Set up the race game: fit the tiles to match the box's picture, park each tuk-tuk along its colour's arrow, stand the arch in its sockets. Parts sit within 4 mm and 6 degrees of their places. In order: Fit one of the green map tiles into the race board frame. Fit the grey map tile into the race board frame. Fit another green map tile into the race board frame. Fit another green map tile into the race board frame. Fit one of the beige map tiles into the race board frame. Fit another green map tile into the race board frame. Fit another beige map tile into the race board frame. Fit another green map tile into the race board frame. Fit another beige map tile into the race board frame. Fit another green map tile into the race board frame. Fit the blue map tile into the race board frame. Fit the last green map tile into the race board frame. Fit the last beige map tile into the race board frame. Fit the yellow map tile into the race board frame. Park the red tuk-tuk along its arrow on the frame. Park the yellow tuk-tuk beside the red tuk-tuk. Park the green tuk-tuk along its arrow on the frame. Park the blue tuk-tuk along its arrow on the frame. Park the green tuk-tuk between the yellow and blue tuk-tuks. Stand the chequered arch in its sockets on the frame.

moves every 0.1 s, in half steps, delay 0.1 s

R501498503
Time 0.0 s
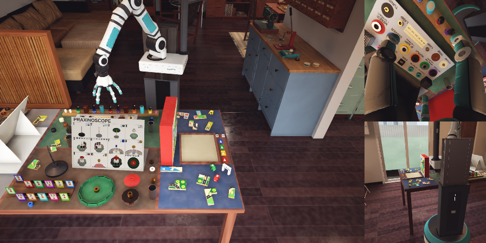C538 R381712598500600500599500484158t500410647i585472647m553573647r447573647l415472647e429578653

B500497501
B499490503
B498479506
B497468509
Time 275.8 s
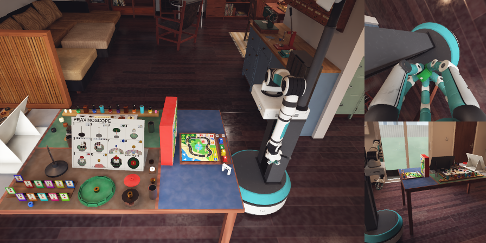C538 R666807546531588535406534498016t500482646i519494647m509513646r492513646l484494647e647651526

R488446431484482496500
R485438428482480497500
R480432428482478497500
R471426429483478500500
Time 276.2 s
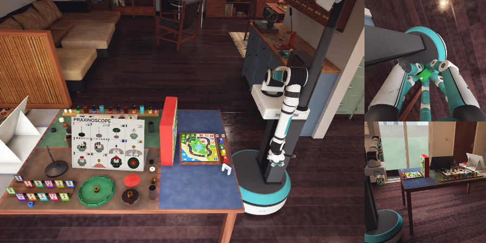C538 R663795531529592528408535481016t500482646i519494647m509513646r492513646l484494647e647640531

R463422430482478502500
R448420433484480502500
R435418441483482504500
R419418450485484507500
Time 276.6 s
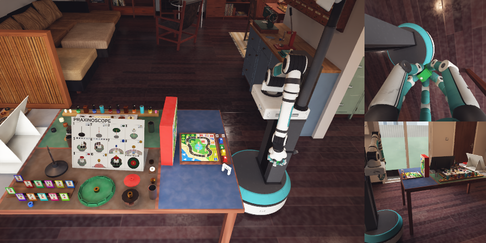C538 R654779516524595521412530463016t500482646i519494647m509513646r492513646l484494647e646626540

R406420460486486508500
R394424474490488509500
R385428488491492512500
R377434502493494512500
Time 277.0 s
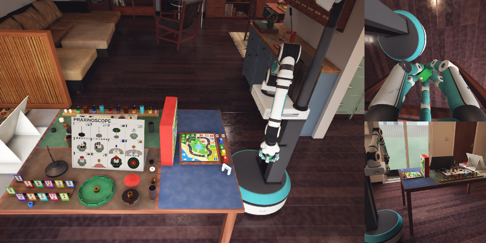C538 R633763508516598513415521452016t500482646i519494647m509513646r492513646l484494647e640616550

R371442517496496511500
R371454536500500511500
R371466551503502510500
R374476565505504508500
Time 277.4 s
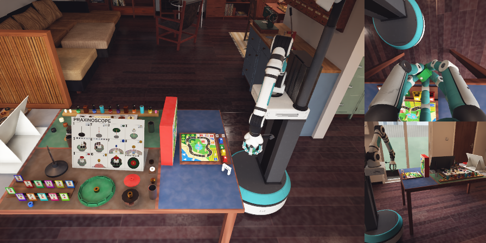C538 R605751513509599511415514450016t500482646i519494647m509513646r492513646l484494647e632610561

R378484578506508507500
R385488589507512505500
R391490593506514502500
R399492596504516501500
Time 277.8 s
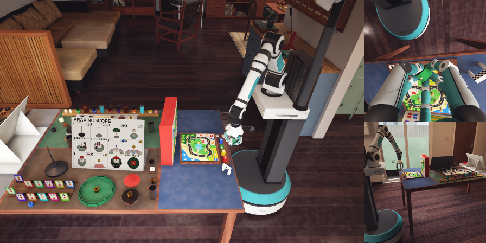C538 R579748530507599515411513456017t500482646i519494647m509513646r492512646l484494647e623609569

R406494599501518503500
R414494602501520503500
R421494605499520502500
R431494607499522502500
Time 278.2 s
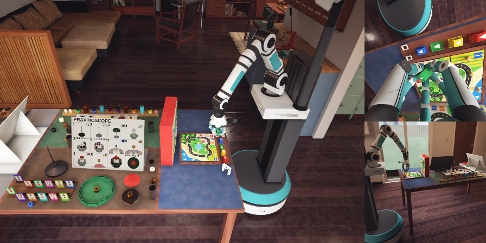C538 R560747551508599514406512468017t500482646i519494647m509513646r492512646l484494647e614610579

R440494607499522502500
R448496607499520502500
R457498606499518502500t500516491m502490496r499487494l521501488
R465502602499518502500
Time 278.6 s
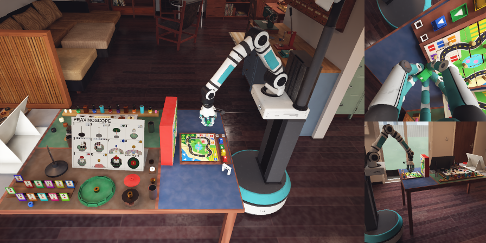C538 R547746574510599511402512483017t500482646i519494647m509513646r492513646l484494647e608610590

R474508597499518502500
R481518589500516500500
R486524582500516500500
R489530573502514501500
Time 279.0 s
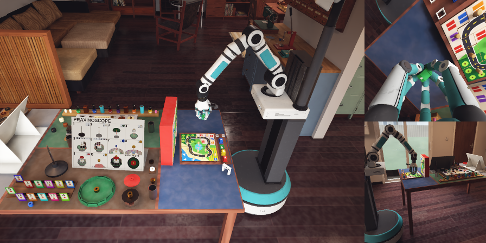C538 R542749594511599509401511495017t500482646i519494647m509513645r492513646l484494647e604611599

R495534562502512501500
R501538548500510500500
R501538537499508502500
R502538522
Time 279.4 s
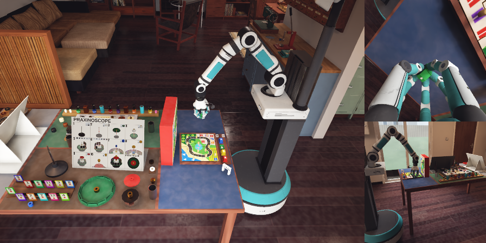C538 R541757606512599508401511504017t500482646i519494647m509513645r492513646l484494647e598615604

R503538510
R503534503
R504532501
R504524501
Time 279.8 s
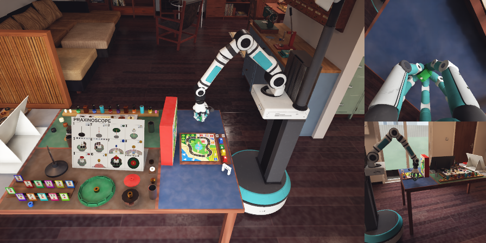C538 R541765608511599508401511505017t500482646i519494647m509513645r492513646l484494647e594619606

R502518501
R500510500
R502508501
hold
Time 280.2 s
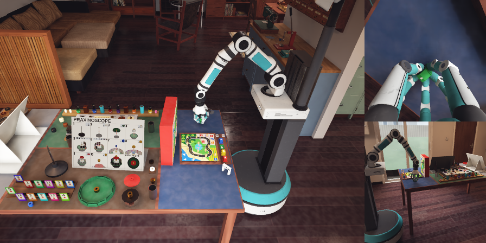C538 R541768607511599508401511505017t500482646i519494647m509513645r492513646l484494647e591622605

hold
R501498503
hold
Rt500515492i480503488m499493497r502491495l519502489
Rt500507497i491501496m501496499r500495498l509500496
Rt500499500i500500501m501500500r499500500l500499500
Ri501500500m501500500
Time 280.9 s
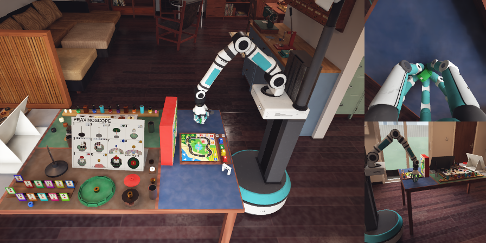C538 R541769608511599508401511505017t500482647i519494647m509513646r492513646l483494647e591622606

Rm501500500r499500500l499500500
Rt500500499i500500499m501501500r499501500
Rt500499499i501499499m502502499r498501499l499499499
Rt500495499i505498499m504505499r495505499l494498499
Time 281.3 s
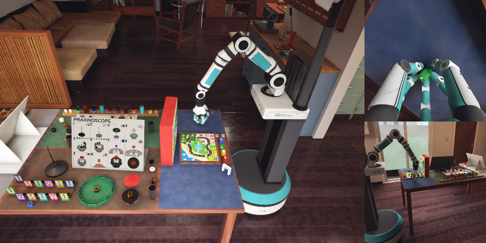C538 R541769608511599508401511505020t500480647i521493647m509514646r491514646l481494648e591622606

Rt500490499i509497499m506508500r493508500l490496498
Rt500491500m506508501r493509501l490497500
Rt500495500i504499500m505506501l494498500
Rt500499501m503503501l498500501
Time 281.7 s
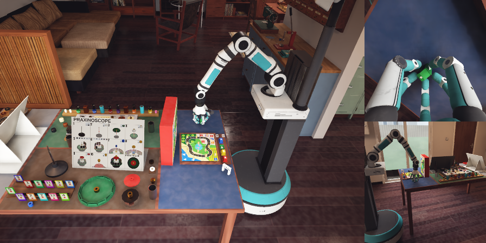C538 R541769608511599508401511505038t500471646i528491646m515521646r485521646l474491646e591622606

Rt500499500i501500500m502502500r498502500l498500500
R502496501t500498500m502502500r498502500
R502490501t500499500r499501500l499500500
R502484501t500496500i504499500m503503500r498503500l496499500
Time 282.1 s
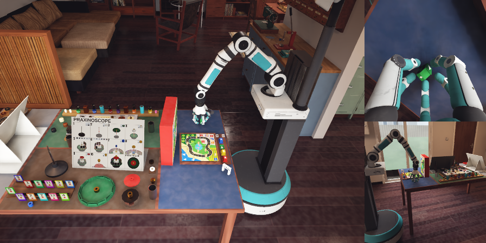C538 R541769608511599508401511505047t500469646i530490646m518525646r481525646l470490646e591622605

R501478503t500499500i502499500m501501500r499501500l498499500
R501472503t500496500i504499500m502504500r497504500l496499500
R502468501500496500500t500494500i506498500m504506500r496506500l494498500
R503474497496480499500t500494500
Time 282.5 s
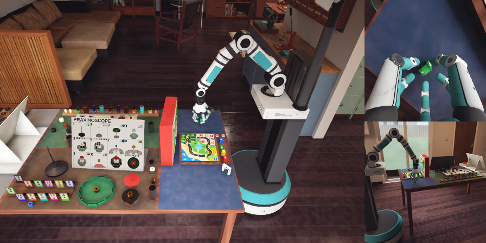C538 R541764608511599508401511505054t500465646i533489646m520528646r479528646l467489646e594619606

R503482493492458499500
R502490490490438498500
R502492488489424500500
R503494486489418502500
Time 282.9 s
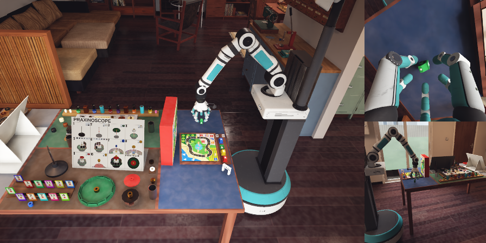C538 R541761606509599506405511470064t500460646i538488646m523532646r477532646l462488646e596617605

R504496484490416503500
R504500484490416503500
R501500485490416503500
R503498486492416503500
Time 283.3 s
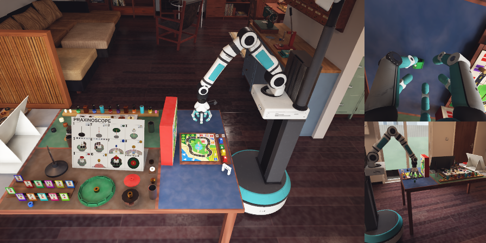C538 R541760602504600503440505420064t500460646i538488646m524533646r476532646l462488646e598615605

R503498486494418504500
R502500488494432504500
R501504492497450503500
R501502496497472503500
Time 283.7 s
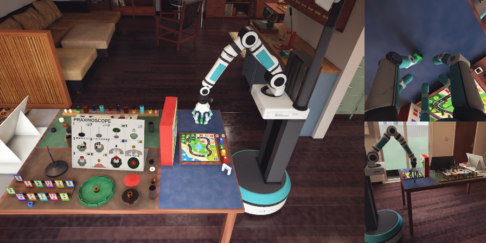C538 R541761599501600500490500401064t500460646i538488646m524533646r476532646l462488646e599614604

R503500499499490502500
hold
R502498501500500500500
hold
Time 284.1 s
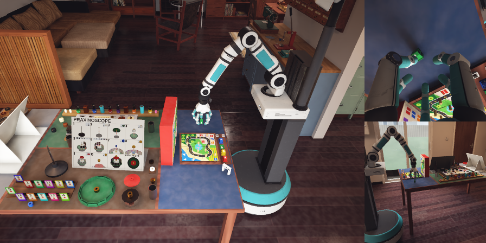C538 R541761598500600500498500400064t500460646i538488646m524533646r476532646l462488646e599614604

hold
R504504501500504500500
R504508500500508500500
R504512500
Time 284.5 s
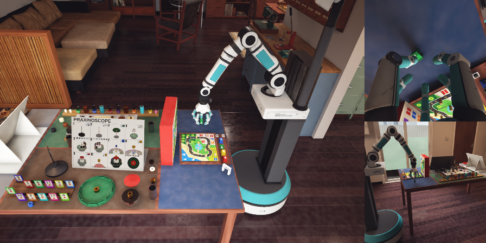C538 R542762598500600500496500400064t500460646i538488646m524533646r476532646l462488646e599614604

R502514501
R501512503
R501512503t500499501
R502510507498500499500
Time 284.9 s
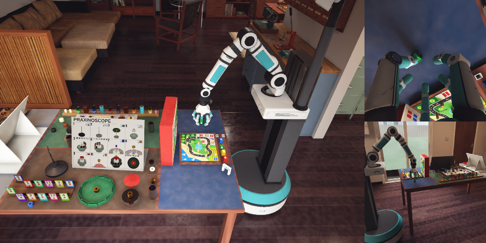C538 R542763598500600501494501400063t500462645i538488646m524533646r476532646l462488646e598616603

R502510511
R502510516t500496502
R504510519t500494503
R503510520t500491504
